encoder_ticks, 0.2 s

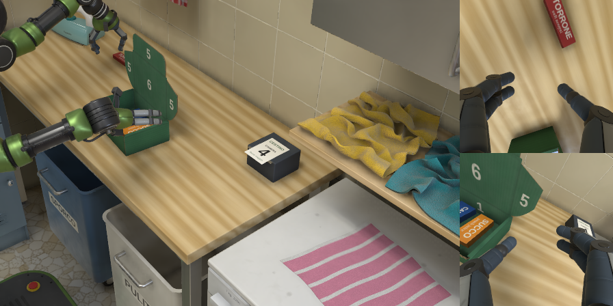R joints 16 -23 127 47 -81 20, 483 -206 176, 90 9 -42, 29 -84 45, 59, tips 0 -38 145, 12 37 146, -12 38 146. L joints 9 20 91 18 -73 136, 654 305 141, 10 17 -98, 86 -51 0, 63, tips 0 41 145, 12 -40 147, -12 -40 147. Torso joints 755. Base. Camera -244 -1383 1102, 53 60 -60, 76 -64 3
2232,1786,3492,2585,1129,2278,59,0,-38,145,12,37,146,-12,38,146,2156,2270,3082,2254,1219,3598,63,0,41,145,12,-40,147,-12,-40,147,755,0,0,2048

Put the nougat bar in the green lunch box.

2232,1786,3492,2586,1129,2278,59,0,-38,145,12,38,146,-12,38,146,2166,2341,2956,2184,1301,3688,62,0,40,145,12,-40,147,-12,-40,147,755,0,0,2048
